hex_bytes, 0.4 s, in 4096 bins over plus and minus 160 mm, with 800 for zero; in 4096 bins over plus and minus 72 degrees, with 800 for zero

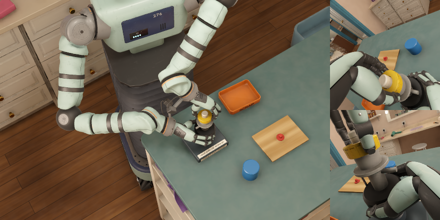R 37 1469 829, 79 42 45, 49 0 -87, 62, tips 12 3 104, 17 77 105, 3 79 105. L 34 1378 826, 0 100 -1, -99 0 12, 41, tips 12 -11 105, 18 -65 105, 3 -64 105. Camera 1565, -6 85 53, 100 7 0

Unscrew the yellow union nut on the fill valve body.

7FD8037FB8008008006798008008008008008008008008007FC8017FD7FB7FB86C6AB7FF83B8008037C18017FD7B3803
